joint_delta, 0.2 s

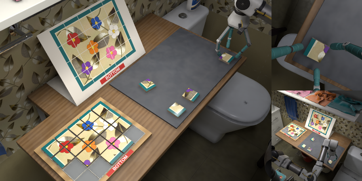R joints 139 100 -111 106 88 -110 15, 388 -647 50, 0 -1 -100, 99 -12 0, 69, tips 0 -41 199, 36 21 200, -35 20 200. Torso joints 246. Base. Camera 204 388 859, 36 -56 -74, -84 -55 1

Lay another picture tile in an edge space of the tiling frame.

R488509492507493519489501t500500500i501500500m500500500 B500500500
